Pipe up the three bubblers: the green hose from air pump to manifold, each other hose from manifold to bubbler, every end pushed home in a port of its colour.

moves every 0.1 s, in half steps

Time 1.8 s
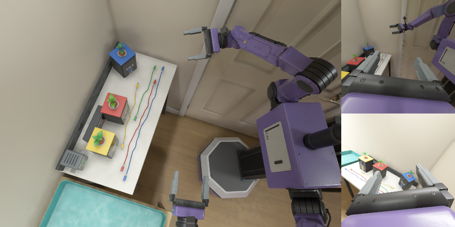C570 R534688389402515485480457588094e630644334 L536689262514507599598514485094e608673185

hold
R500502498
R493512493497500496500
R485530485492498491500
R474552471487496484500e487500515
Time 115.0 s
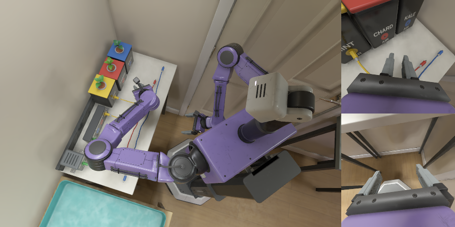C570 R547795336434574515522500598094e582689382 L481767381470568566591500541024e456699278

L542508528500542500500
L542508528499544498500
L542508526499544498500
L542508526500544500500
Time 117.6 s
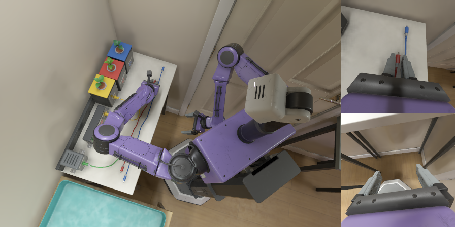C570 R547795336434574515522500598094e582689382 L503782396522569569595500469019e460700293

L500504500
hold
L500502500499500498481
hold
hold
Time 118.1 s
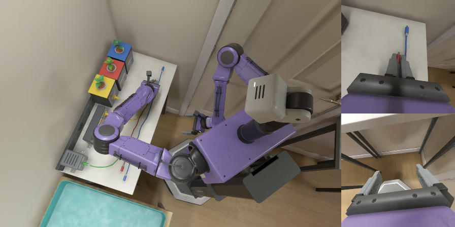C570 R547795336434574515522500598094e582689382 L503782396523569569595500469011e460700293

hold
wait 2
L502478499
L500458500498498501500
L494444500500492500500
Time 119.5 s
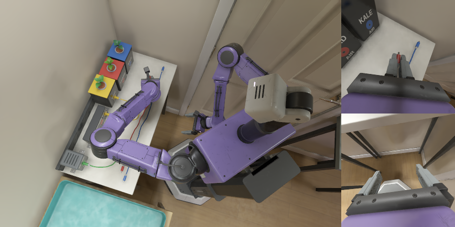C570 R547795337434574515522500598094e582689382 L496769395493569572599500510011e459699289

L474486494500456500500
L476486494500456500500
L474486494500456500500
L473488493500456500500
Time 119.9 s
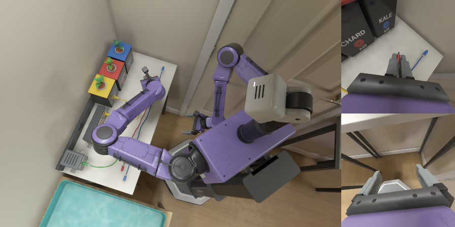C570 R547795337434574515522500598094e582689382 L491766394474569567593499536011e460699293

L473490493501456502500
L473492493501456502500
L473496491500456500500
L473500491500456500500
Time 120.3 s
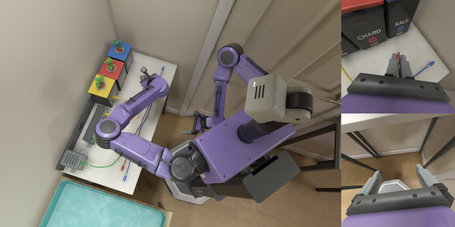C570 R547795337434574515522500598094e582689382 L486765393457569558580499560011e462698298

L472502489500456500500
L474504488498456501500
L474504488498456501500
L474504488498456501500
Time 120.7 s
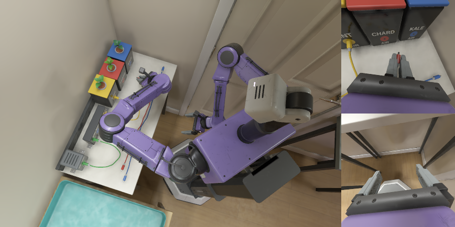C570 R547795336434574515522500598094e582689382 L481765391443569544561500579011e465697304

L474504488501456502500
L474504488501456502500
L475506490500458500500
L472514495500468500500
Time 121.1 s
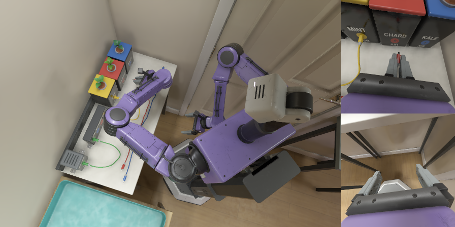C570 R547795337434574515522500598094e582689382 L477766389433569527538500592011e469697310

L467522498500478500500
L464530503
L465530507
L477522506
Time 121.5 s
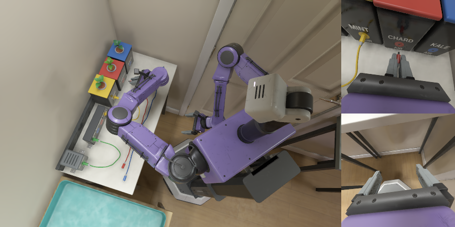C570 R547795337434574515522500598094e582689382 L471771389431569521529500596011e470700311

hold
hold
hold
L492500502498498492500
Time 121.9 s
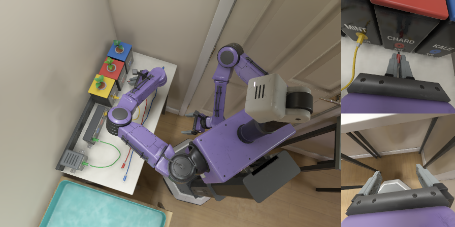C570 R547795337434574515522500598094e582689382 L469772389431569521529500596011e470701311

L483500505496498486500
L477500506495498483500
L479500506496500485500
L480500503
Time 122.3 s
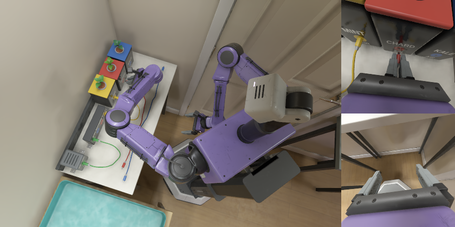C570 R547795337434574515522500598094e582689382 L466772390437575518528500596011e469701309

L481500505
L481500505
L481500505501500502500
L477500506
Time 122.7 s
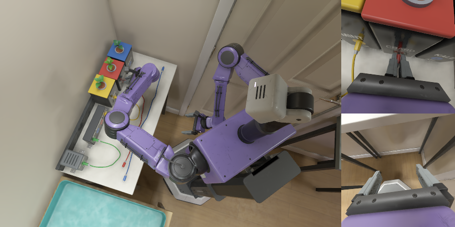C570 R548795336434574515522500598094e582689382 L464772391439577518528500596011e468702308

L473502507
L470502506501502504500
L470502506
L470500506502502506500e499510496
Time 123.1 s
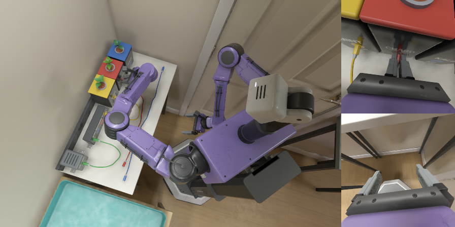C570 R548794336434574515522500598094e582689382 L461773391438577519529500596011e468702307

L467500509
hold
hold
L469500508504498507500
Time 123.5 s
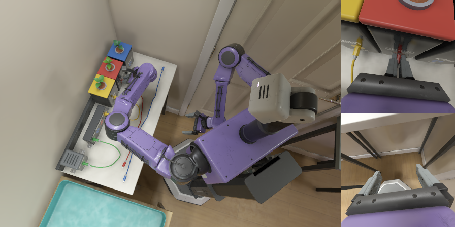C570 R548794336434574515522500598094e582689382 L461773391439577519530501595011e468703307

hold
hold
hold
L477500506503500503500
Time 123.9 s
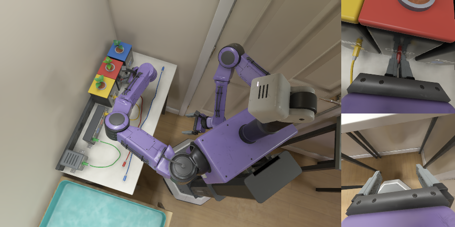C570 R548794336434574515522500598094e582689382 L460773392438576519530500596011e468703307

L479500506502500499500
L479498506499500496500
L479498506498498494500
L477500506
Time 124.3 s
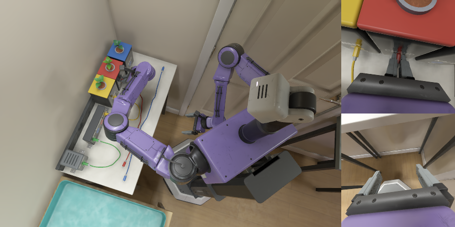C570 R548794336434574515522500598094e582689382 L460772392443580518530500595011e467703306

L473500507
hold
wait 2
L473502507
L471504508
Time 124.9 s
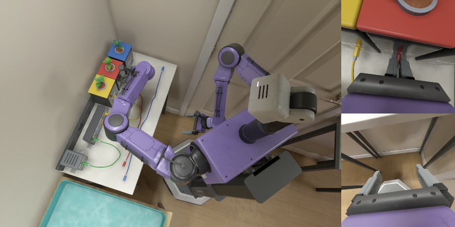C570 R548794336434574515522500598094e582689382 L460772392443580517529500596011e467703306

L469504508
L467504509
hold
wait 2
L475504507502500508500
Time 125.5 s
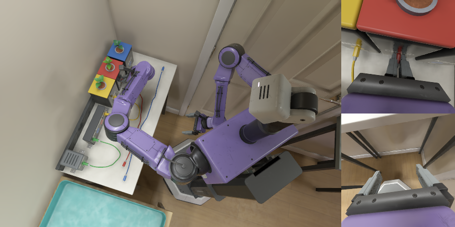C570 R548794336434574515522500598094e582689382 L460772392443580517530500596011e467703306

L485502504504500509500
L492502502505498511500
L498502501505498511510
L500500500502498508506
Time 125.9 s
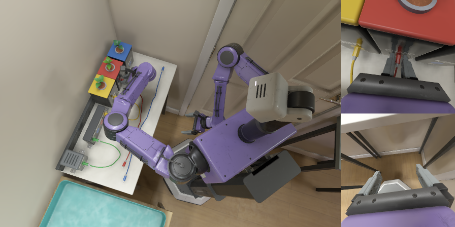C570 R547795337434574514522500598094e582689382 L460773392439577519529500596021e467703306

L500500500
L500500500501500502500
hold
L502506499502500506500
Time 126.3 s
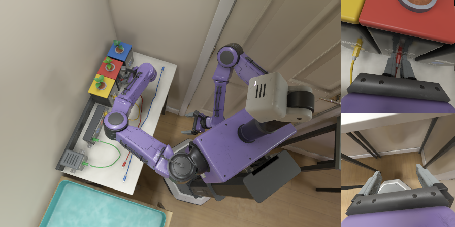C570 R547795337434574515522500598094e582689382 L460773392438576519529500596017e468703307

L504510499503502512500
L506514498504502515500
L506514498506500515500
L504510499504500509500
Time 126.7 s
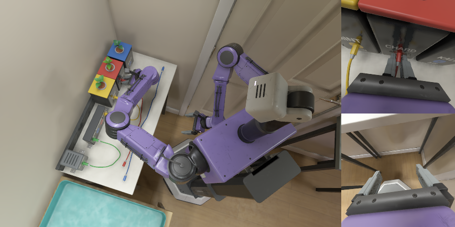C570 R547795337434574515522500598094e582689382 L461775391432570521529500596017e469704308

hold
hold
hold
L500500500500500500482
hold
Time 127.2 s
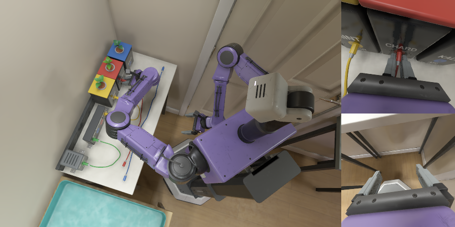C570 R547795336434574515522500598094e582689382 L461775391432570522530500596012e469704308

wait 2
L498500501
L492500502
L486500504
L481500507
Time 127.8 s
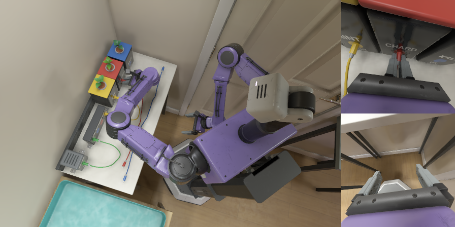C570 R548794336434574515522500598094e582689382 L461775391432570521530500595011e469704308

L475500509
L471500510
L468500511
L468500511501500504500
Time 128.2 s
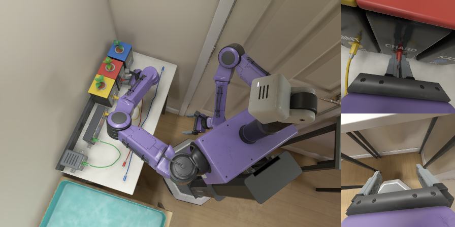C570 R548794336434574515522500598094e582689382 L461775391433571521530500595011e469705308

hold
hold
L479500508
L486500504
L494500502
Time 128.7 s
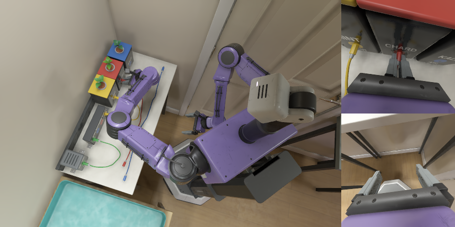C570 R548794336434574515522500598094e582689382 L461775391432571521530500595011e469704308

L502500499501500504513
L502498499
hold
L504498499
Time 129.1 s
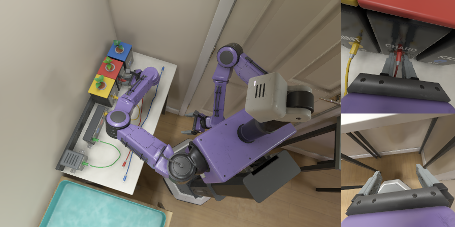C570 R547795337434574514522500598094e582689382 L461775391431570521530500596024e469704309

L504496499
L506486498
L509470496
L519458493
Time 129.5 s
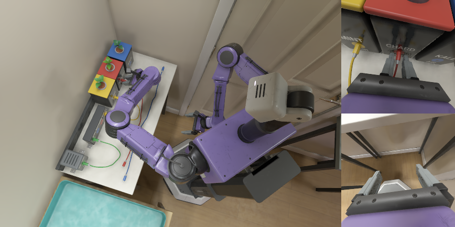C570 R547795337434574515522500598094e582689382 L462772391431569521530500595024e469703308

L529452490
L530458490
L527468491
L515482496
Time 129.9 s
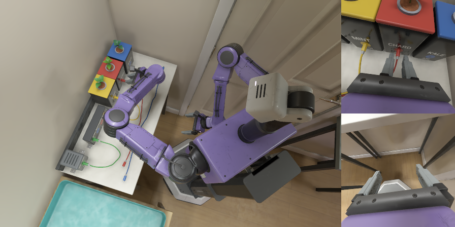C570 R547795336434574515522500598094e582689382 L467765389431569521530500595024e468698308

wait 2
L500500500
hold
L502500501
L510502506500508500500
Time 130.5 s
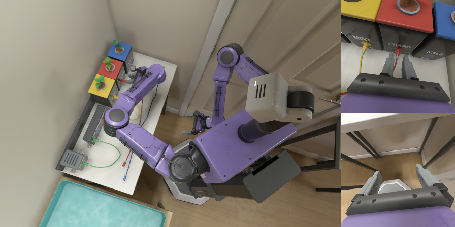C570 R547795336434574515522500598094e582689382 L468765389431569521530500595024e468697308

L518502514500518500500
L528504522502530499500
L538504527502540499500
L543506530500544500500
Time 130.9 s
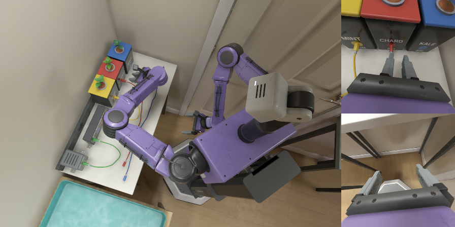C570 R547795337434574515522500598094e582689382 L473765393437569534547500588024e468698307

L545506530500546500500
L545508532500546500500
L547508531500546500500
L547506531500546500500
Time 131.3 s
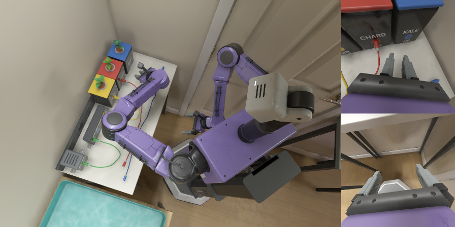C570 R547795337434574515522500598094e582689382 L481767399448569550570500572024e467700306

L549506529499546498503
L549506529501546498500
L549506529502546499500
L549506529502548499500
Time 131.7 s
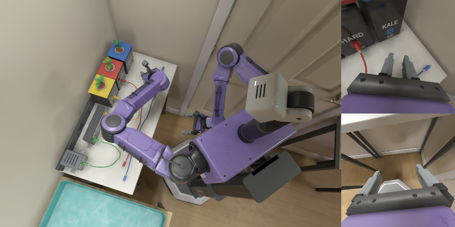C570 R547795336434574515522500598094e582689382 L490768404464569563587500549027e466701304

L548506527500548500500
L548508527500546500500
L548506527500546500500e499514496
L550506526500546500500e499510498
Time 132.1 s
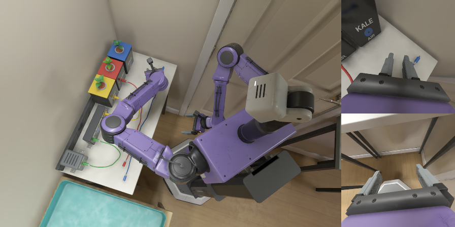C570 R547795336434574515522500598094e582689382 L499769409483570570597500523027e466703303

L550506526502546499500
L550506524501546498500
L550506524499546498500
L549506522500546500500
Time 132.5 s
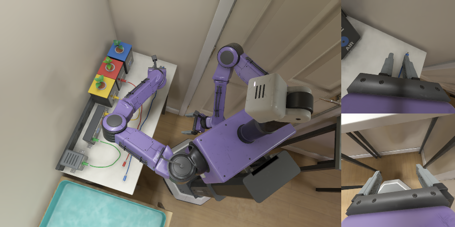C570 R547795336434574515522500598094e582689382 L507771413504570572600500495027e466703305

L547504521500544500500
L538506517500536500500
L528502513502526499500
L517500508502516499500
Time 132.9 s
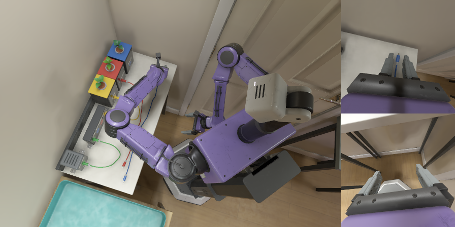C570 R547795337434574515522500598094e582689382 L514771416519569570597500474027e469701308

hold
L502500499
hold
hold
L502520506498500501494
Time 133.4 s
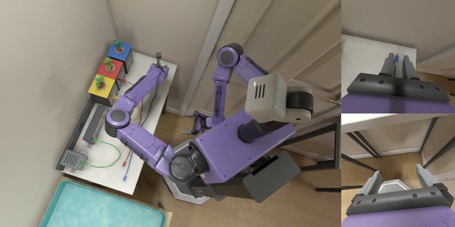C570 R547795336434574515522500598094e582689382 L514771416520569569596500472027e469701309

L503540512498500501492
L504550514
L503544512
L502534506
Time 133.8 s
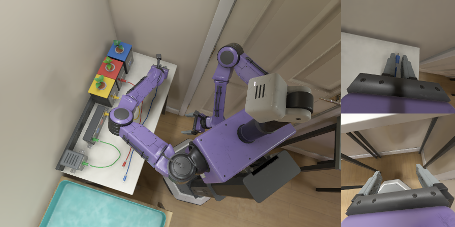C570 R547795337434574515522500598094e582689382 L515779419520570569596500472019e471705312

L502528501
L500518500
hold
hold
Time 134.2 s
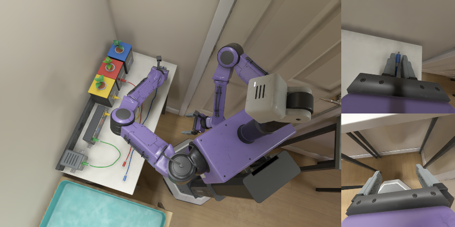C570 R547795336434574515522500598094e582689382 L515782419520570569596500472019e472707312

hold
L500502500500500500481
hold
hold
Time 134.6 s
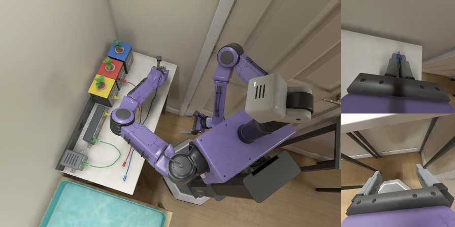C570 R547795336434574515522500598094e582689382 L515782419520569569596500472011e472707312

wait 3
L500478500
L498456501500498500500
L492442502500490500500
L485448500500480500500
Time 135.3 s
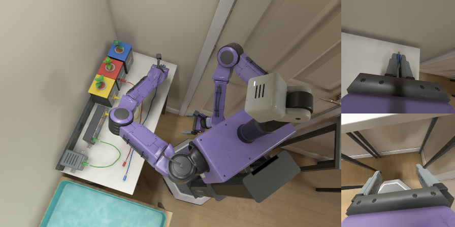C570 R547795337434574515522500598094e582689382 L514776419519570569597500474011e471704311

L478460502500470500500
L473472501500462500500
L469482502500456500500
L469484500500454500500
